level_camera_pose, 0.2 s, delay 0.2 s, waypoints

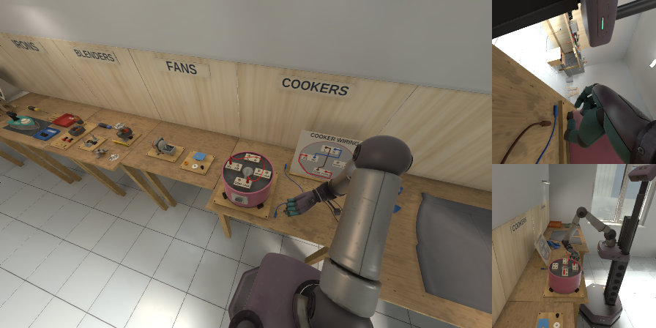R 193 728 314, -61 75 25, -65 -29 -70, 14, tips 18 27 107, 17 67 107, 7 44 75, -10 40 66, -21 39 60. Base. Camera 795, 0 78 62, 100 0 0
R548682328439575525435471430014t500500500i500500500m500500500r500500500l500500500 B500500500

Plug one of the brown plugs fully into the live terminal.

R549688329439574527446486417014r500500499 B500499500
